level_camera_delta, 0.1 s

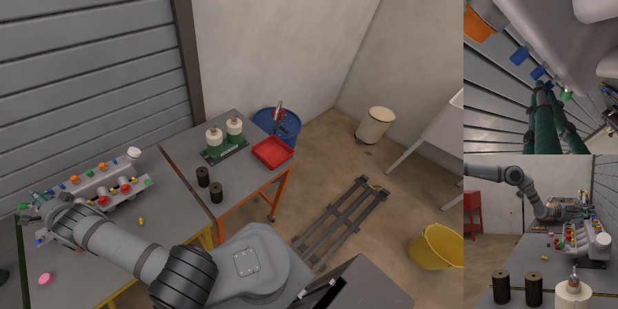R -744 689 392, -86 9 49, 8 100 -4, 16. Base. Camera 1712, 0 76 65, 100 0 0

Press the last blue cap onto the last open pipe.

R499505500500500500484 B500500500
